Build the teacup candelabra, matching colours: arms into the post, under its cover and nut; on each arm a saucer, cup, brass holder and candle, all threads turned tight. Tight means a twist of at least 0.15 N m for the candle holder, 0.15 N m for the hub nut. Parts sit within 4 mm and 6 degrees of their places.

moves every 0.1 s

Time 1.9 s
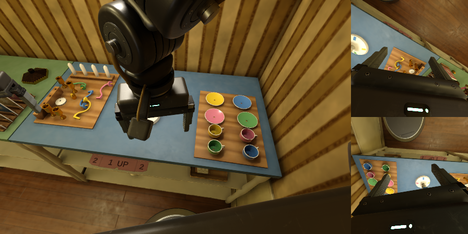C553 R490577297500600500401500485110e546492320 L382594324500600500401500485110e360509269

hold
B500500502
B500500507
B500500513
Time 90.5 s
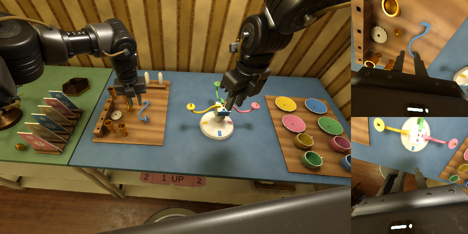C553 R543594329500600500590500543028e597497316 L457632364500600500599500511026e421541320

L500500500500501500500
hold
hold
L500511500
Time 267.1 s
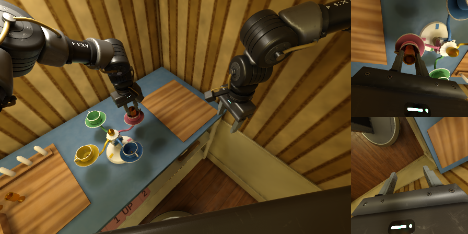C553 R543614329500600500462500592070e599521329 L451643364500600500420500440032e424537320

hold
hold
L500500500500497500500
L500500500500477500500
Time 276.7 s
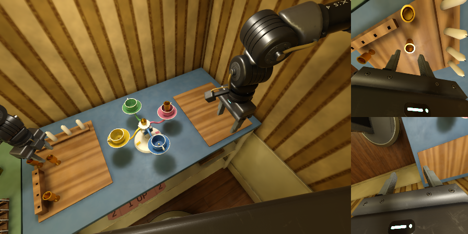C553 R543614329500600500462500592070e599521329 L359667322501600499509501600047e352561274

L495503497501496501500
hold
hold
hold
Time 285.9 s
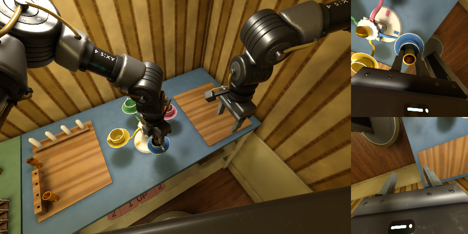C553 R543614329500600500462500592070e598521328 L482642328500600500566500425031e436531319

L500500499500557500500e498503501
L500500499500557500500
L500499499500556500500e499500500
L500498499500557500500
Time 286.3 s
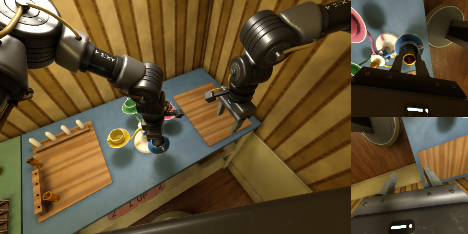C553 R543615329500600500462500592070e598521328 L482642328500600500488500401031e436531319

L500498499500556500500e498500500
L500497499500556500500
L500496499500557500500
L500496499500557500500
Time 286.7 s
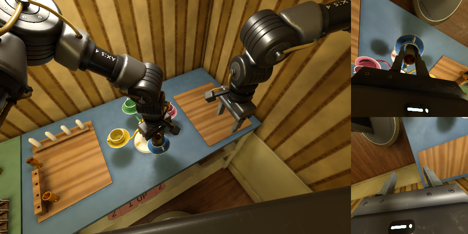C553 R543614329500600500462500592070e599521328 L482642328500600500419500441031e437530319

L500495499500552500500
L500495499500534500500
hold
L500495499500502500500
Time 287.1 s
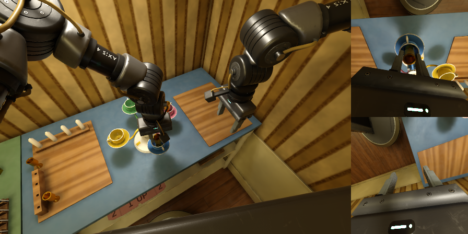C553 R543614329500600500462500592070e599521328 L482642328500600499403500477031e439527318

hold
hold
L501495499500500500510
L501495499501500500509
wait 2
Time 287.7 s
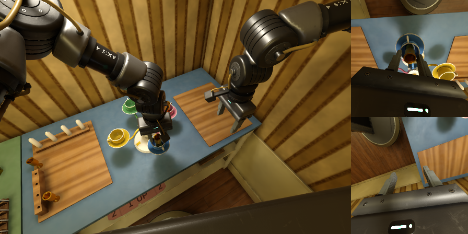C553 R543615329500600500462500592070e599521328 L482641328500600500403500477041e439526318

L499501499499496500500
L499502500499478500500
L499501501500457500500
L499500500500446500500
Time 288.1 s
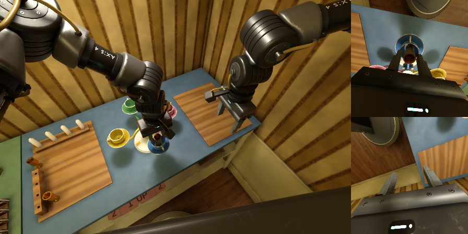C553 R543615329500600500462500592070e598521328 L482641328500600500415500448040e437528318

L500500499500445500500
L500501499500446500500
L500501500500446500500
L500501500500445500500
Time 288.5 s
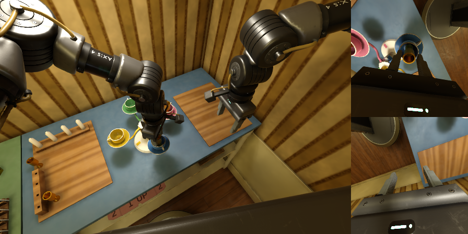C553 R543614329500600500462500592070e598521329 L482641328500600500478500402040e433534320

L500500500500444500500e495509501
L500500500500445500500
L500500500500445500500
L500500500500445500500
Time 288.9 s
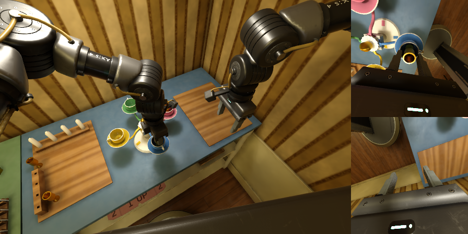C553 R543614329500600500462500592070e599520328 L482641328500600500555500417040e430538320

L500501500499444500500
L500501500500444500500
L499501500500445500500
L500500499500445500500
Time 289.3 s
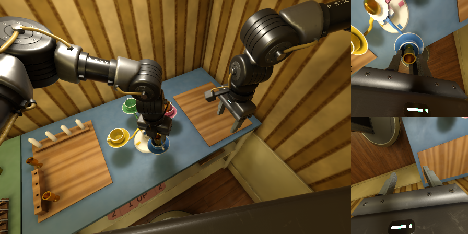C553 R543614329500600500462500592070e599520328 L482641328500600500599500483040e427545321

L500500500500445500500e497509500
Re500499500 L500500499499445500500e501501500
Re500498500 L500500500499444500500e502498500
L500500500500445500500
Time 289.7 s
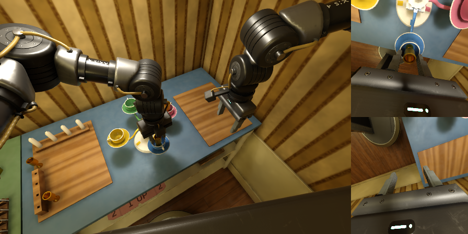C553 R543614329500600500462500592070e599520328 L482641328500600500580500560040e427547321

L500501500500445501500e501500501
Re500499500 L499500500500444500500e501499500
L500500500500445500500e500500500
L500500499500445500500e500500500
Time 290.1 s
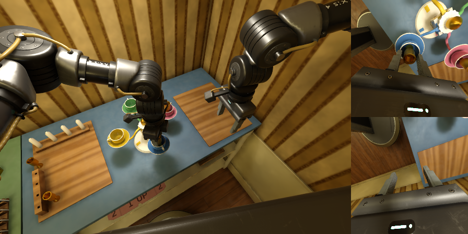C553 R543615329500600500462500592070e598520328 L481642328500600500512500599040e427548321

L500500500500444500500
L500501500499444500500e500500499
L500501500499445500500e500498501
L500500500500445500500
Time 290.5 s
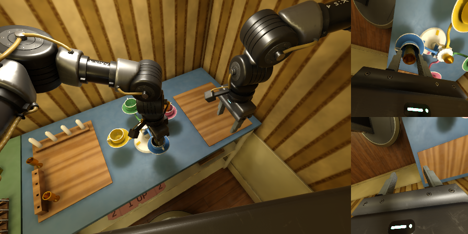C553 R543614329500600500462500592070e598520328 L482642328500600500437500577040e427547321

L500500500500448500460e497508500
L500500500500467500500
L500500500500487500500
hold
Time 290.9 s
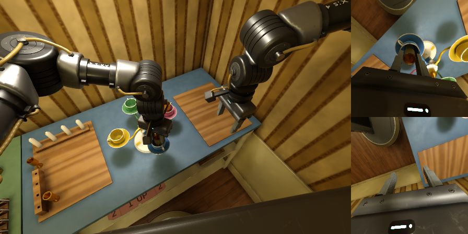C553 R543615329500600500462500592070e598520328 L482642328500600500407500538031e426550321

hold
hold
L500500499500504500500
L500500499500523500500
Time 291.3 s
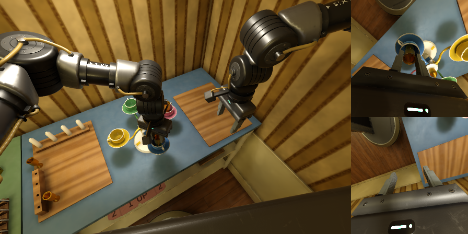C553 R543615329500600500462500592070e598520328 L482642328500600500410500543031e426550321

L500500499500544500500
L500500499500555500500e505488500
L500500500500557500500
L500500500500557500500
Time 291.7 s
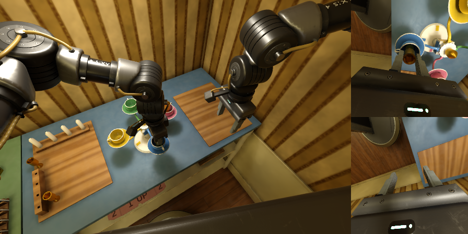C553 R543615329500600500462500592070e598520329 L482642328500600499467501594031e428546321

L500500500501556500500e505485500
Re501503500 L500500500501557500500
L500500500501556500500
L500500500501557500500
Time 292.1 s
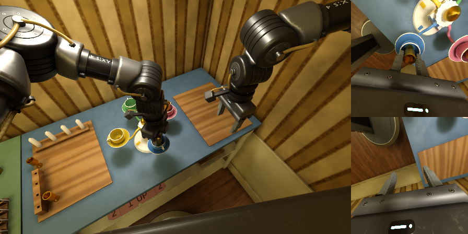C553 R543614329500600500462500592070e599521329 L482642328500600499547500588031e430540320

L500500500501557500500e508486499
L500500500501557500500
L500500500500557500500
L500500500500556500500e508487498
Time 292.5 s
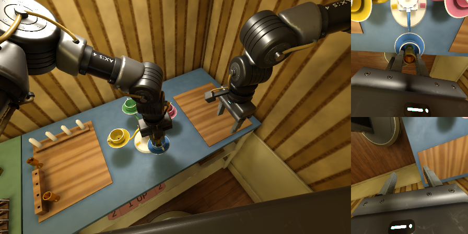C553 R543615329500600500462500592070e598521329 L482643328500600499597500524031e433535320

L500500500500556500500
L500500500500557500500e506491498
L500500500500557499500e502496499
L500500500500557499500e499500500
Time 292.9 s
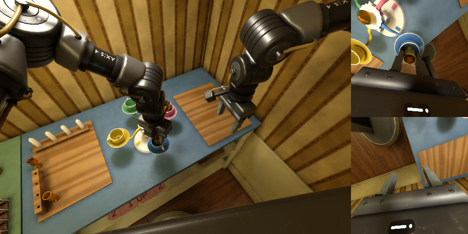C553 R543614329500600500462500592070e598521329 L481642328500600499583500444031e436531319

L500500500500556499500e499500500
L500500500500556499500e499500500
L500500500500557499500e499500500
L500500500500557500500e500499500
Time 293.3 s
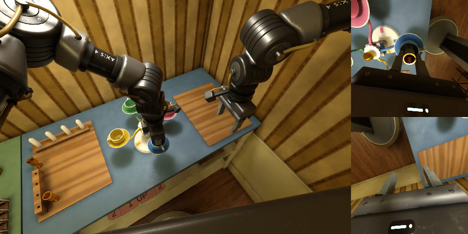C553 R543614329500600500462500592070e599521329 L482642328500600500515500401031e436531319

L500500500500557500500e498503501
L500500499500557500500
L500500499500557500500e499501500
L500500499500557500500
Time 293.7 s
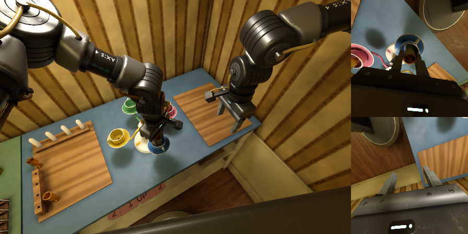C553 R543615329500600500462500592070e598521329 L482642328500600500437500422031e436531319

L500500499500557500500
L500500499500557500500
L500500499500553500500
L500500499500534500500
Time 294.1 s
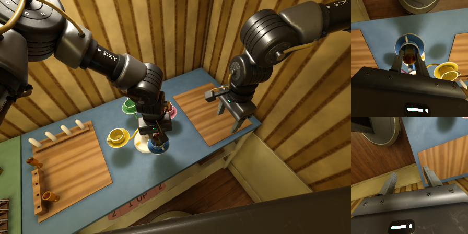C553 R543614329500600500462500592070e598521328 L481642328500600500401500489031e439527318

L500500499500513500500
hold
hold
L500500499500500500510
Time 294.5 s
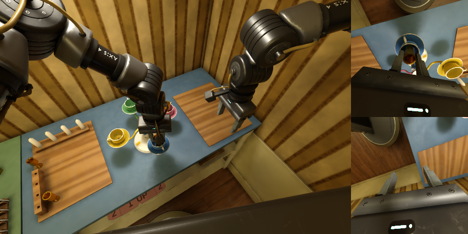C553 R543614329500600500462500592070e599521328 L482642328500600500400500494031e440527318

L500500499500500500509
hold
hold
L500500501500495500500
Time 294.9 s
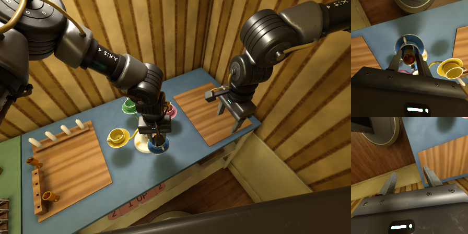C553 R543614329500600500462500592070e599521329 L482642328500600500400500493040e440527318

L500500501500476500500
L500499500500456500500
L500500500500446500500
L500500500500443500500
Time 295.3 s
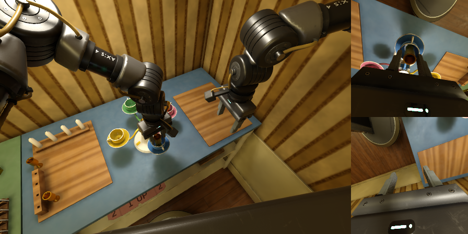C553 R543614329500600500462500592070e599521328 L482642328500600500424500436040e437530319

L500500499500443500500e492509502
L500500500500443500500
L500500500500444500500
L500500500500443500500
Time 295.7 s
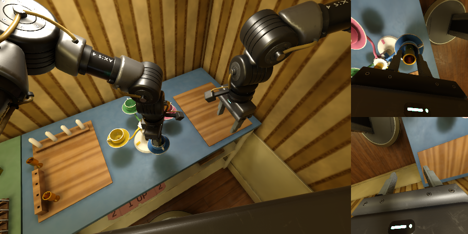C553 R543614329500600500462500592070e598521329 L482642328500600500496500400040e433535320

L499500500500443500500
L499500500500443500500
L500500499500443500500
L500500500500444500500e495509501
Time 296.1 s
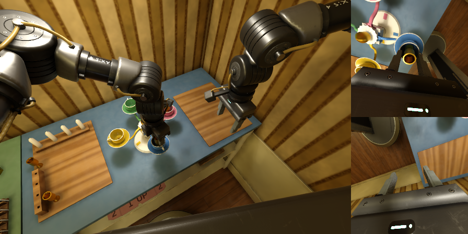C553 R543614329500600500462500592070e599521328 L482642328500600500572500431040e429542321

L500500500500444500500
L500500500500444500500
L500501499499444500500
L500500500499444500500
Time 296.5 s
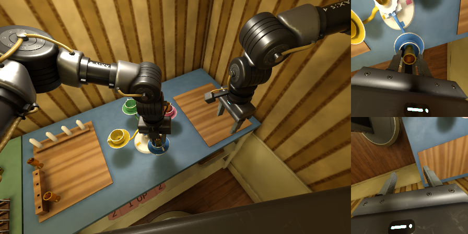C553 R543616329500600500462500592070e598522329 L482644328501600500600499506040e427548321

L500500500500443501500e499509500
L500500500500443501500e501499501
L500499500500444500500
L500499500500444500500e499498501
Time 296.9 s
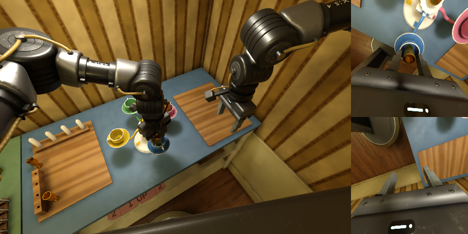C553 R543614329500600500462500592070e598520328 L481642328500600500563500578040e426548321

L500501499500444500500e501498501
L500500500500443500500e501498500
Re500501500 L500500499499443500500e501498500
L500499500499443500500
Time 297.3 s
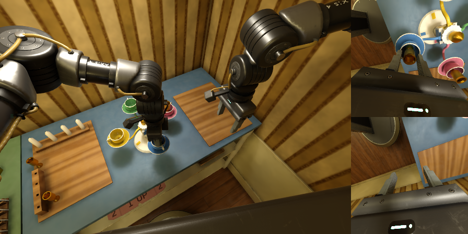C553 R543614329500600500462500592070e599521328 L482642328500600500485500599040e427548321

L500499500500443500500e499501500
L500501499500443500500e500499501
L500500500500443500500
L500500500500447500500
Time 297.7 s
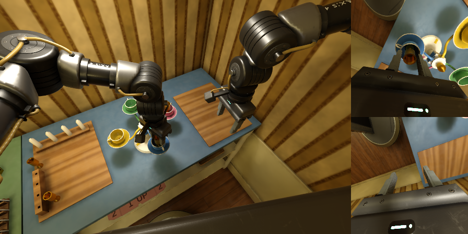C553 R543615329500600500462500592070e598521329 L482643328500600500417500555040e427549321

L499500500500467500500
L500500500500488500500
hold
L500500500500500500460
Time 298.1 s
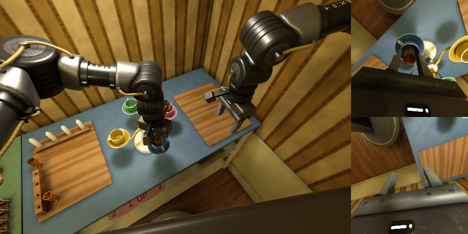C553 R543615329500600500462500592070e599521329 L482643328500600500407500538040e426552321

hold
hold
hold
L500500499500504500500e502495501
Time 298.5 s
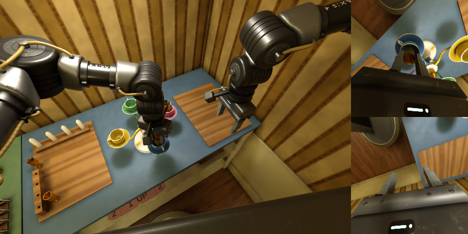C553 R543615329500600500462500592070e599521329 L482643328500600500408500538031e426552321

L500500499500523500500
L500500499500544500500
L500500499500554500500
L500500500500556500500e505488500
